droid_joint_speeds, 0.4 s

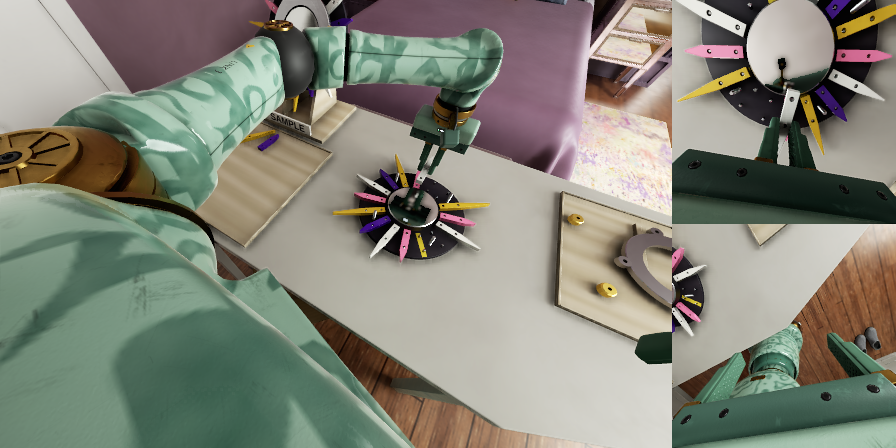R joints 122 43 -73 129 -110 130 -136, 384 -155 256, 0 0 -100, 0 -100 0, 110. L joints 101 34 -88 79 121 -109 97, 618 214 68, -3 0 -100, -30 95 1, 13. Torso joints 172. Base. Head 48 57. Camera 193 52 454, 36 40 -84, 74 -67 0

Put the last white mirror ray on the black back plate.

[0.00, 0.00, 0.00, 0.00, 0.00, 0.00, 0.00, 0.00, -0.09, -0.29, 0.09, -0.42, -0.11, 0.01, -0.55, 1.00, 0.000, 0.000, 0.000, 0.000, 0.00, 0.00]
